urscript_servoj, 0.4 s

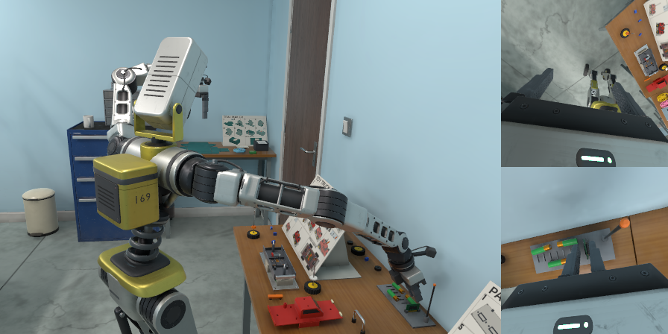R joints 79 59 -118 48 -84 34 -147, 529 -617 69, 38 -29 -88, -60 -80 0, 18. L joints -23 141 40 77 135 -103 21, 421 312 519, 0 0 -100, 0 -100 0, 110. Torso joints 459. Base. Camera -522 -882 721, 71 65 -27, 69 -73 4
servoj([1.3850, 1.0299, -2.0608, 0.8291, -1.4726, 0.5901, -2.5677]) # right
rq_move(214) # right
servoj([-0.3983, 2.4629, 0.6981, 1.3514, 2.3500, -1.8017, 0.3701]) # left
rq_move(0) # left
set_torso([0.459])
set_base([0.000, 0.000, 0.0000])

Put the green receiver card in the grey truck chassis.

servoj([1.3000, 0.9785, -2.0239, 0.7415, -1.4049, 0.5654, -2.6366]) # right
set_base([0.000, 0.000, 0.0001])
